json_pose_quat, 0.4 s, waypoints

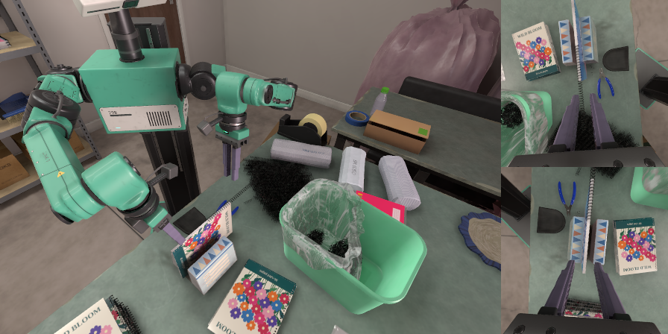R 497 120 196, -13 21 -97, 73 68 5, 34. L 345 262 230, 21 -7 -97, -73 -67 -11, 18. Camera 832 251 708, -73 10 -68, 12 99 1
{"right": {"position": [0.497, 0.120, 0.196], "rotation": [0.101, -0.396, -0.910, -0.073], "gripper": 0.034}, "left": {"position": [0.345, 0.262, 0.230], "rotation": [0.012, -0.908, 0.403, -0.112], "gripper": 0.018}}

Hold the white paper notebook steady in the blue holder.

{"right": {"position": [0.497, 0.119, 0.197]}, "left": {"position": [0.347, 0.269, 0.219], "rotation": [0.043, -0.906, 0.407, -0.113]}}
